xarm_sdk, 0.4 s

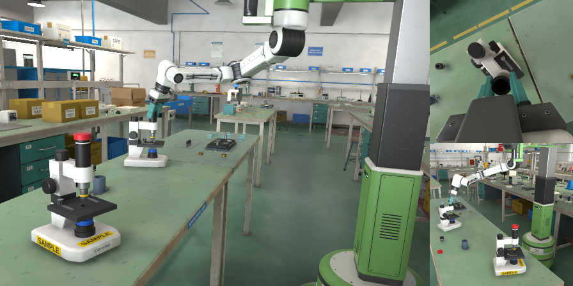R 922 -101 238, 36 -9 -93, -22 -97 0, 34. Base. Camera 238 1371 422, 25 -95 -19, -97 -26 5
arm.set_servo_cartesian([922.1, -101.5, 238.1, 179.9, -21.9, -12.8])
arm.set_gripper_position(310)
base.move(0.0, 0.0, 0.0)

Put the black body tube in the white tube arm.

arm.set_servo_cartesian([922.3, -101.5, 237.7, 179.8, -22.0, -12.8])
arm.set_gripper_position(437)
base.move(-0.2, 0.0, 0.0)
